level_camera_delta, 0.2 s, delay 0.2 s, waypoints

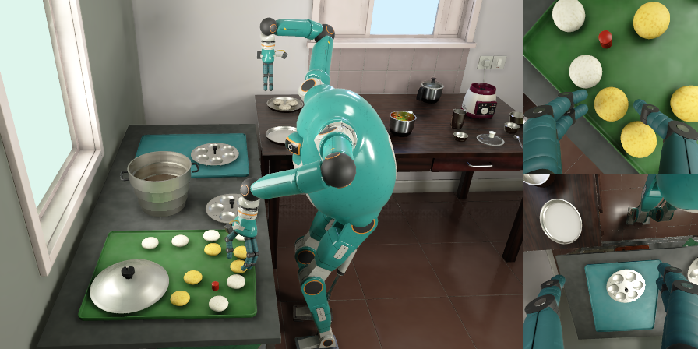R 37 715 2019, 0 100 0, 5 0 -100, 126, tips 0 -75 146, 12 74 147, -12 74 147. L -56 1002 1175, -18 94 -28, -69 9 72, 64, tips 0 41 145, 12 -40 146, -12 -40 147. Base. Camera 1046, 1 51 86, 100 -2 0

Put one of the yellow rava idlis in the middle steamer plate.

R500500500 L499516499500500500501t500500500i500499500m500500500 B500500500
